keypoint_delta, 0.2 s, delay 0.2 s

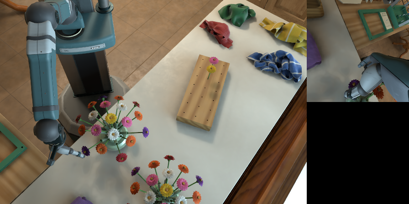R -277 1015 351, 56 82 -8, -77 56 30, 55, tips 15 -1 124, 15 94 126, 7 44 73. Base. Camera 1177, 2 87 50, 100 -3 0

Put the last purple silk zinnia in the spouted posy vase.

R460463492506490483500501476t500500500i500500500m500500500
